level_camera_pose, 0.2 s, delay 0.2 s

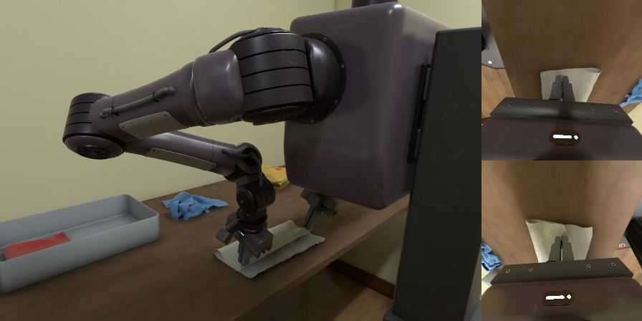R 217 429 896, -32 94 11, 67 31 -68, 2. L 16 429 695, -9 94 33, -67 -31 68, 2. Base. Camera 1271, 0 25 97, 100 -2 0
R554607474468594511567531432002 L504607424491594533433469568002 B500500500

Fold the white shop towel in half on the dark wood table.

R556609472468594511567531433001 L505609422490594533433469568001
